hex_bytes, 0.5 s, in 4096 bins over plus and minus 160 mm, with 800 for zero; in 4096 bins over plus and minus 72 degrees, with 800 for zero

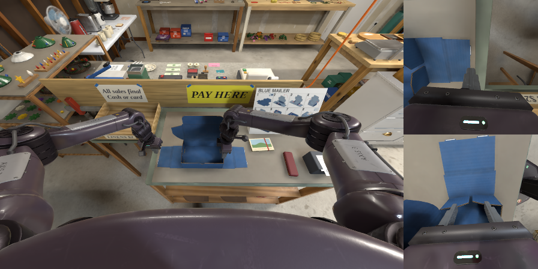R 122 681 361, 0 100 1, 0 1 -100, 64. L -264 695 365, 3 100 0, -99 3 11, 0. Base. Head 0 55. Camera 773, 0 82 57, 100 0 0

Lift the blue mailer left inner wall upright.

7FC8008008008008006A87D98ACA1D7EA801764FFF800800800800800
